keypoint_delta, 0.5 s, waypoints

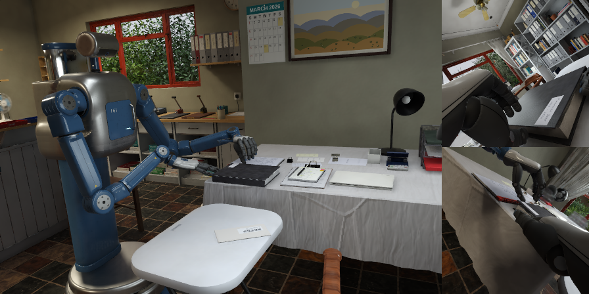R -181 642 1908, 27 96 10, 96 -28 8, 40, tips 79 147 106, 38 199 143, 6 218 145, -25 205 138, -56 171 126. L 105 539 1968, 18 76 -62, -21 65 73, 36, tips 21 -38 177, 30 -95 178, 6 -95 178, -18 -96 173, -39 -99 155. Camera 1346, -2 22 97, 100 7 0

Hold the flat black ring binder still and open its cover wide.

R500500499497501501505499501t500501500i501504494m500499501r500501500l499503495 L493501487498503503498497496t501501500i500500500m500500500r500500500l500500500
